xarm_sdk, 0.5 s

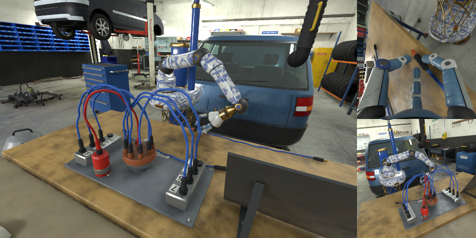R 287 337 31, -2 -77 -64, 2 64 -77, 27, tips 0 -22 146, 19 11 146, -18 11 146. Base. Camera 1089 559 432, -84 -37 -39, -41 91 3
arm.set_servo_cartesian([287.4, 337.1, 30.5, -129.7, 0.3, 178.6])
arm.set_gripper_position(164)
arm.move_thumb(0.0, -21.8, 146.3)
arm.move_index(19.1, 10.6, 146.3)
arm.move_middle(-18.4, 11.2, 146.2)
base.move(0.0, 0.0, 0.0)

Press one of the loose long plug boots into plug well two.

arm.set_servo_cartesian([287.2, 335.7, 17.2, -129.7, 0.3, 178.7])
arm.set_gripper_position(163)
arm.move_thumb(0.0, -21.9, 146.2)
arm.move_index(19.2, 10.6, 146.3)
arm.move_middle(-17.7, 11.0, 146.7)
base.move(-0.3, 0.2, 0.0)
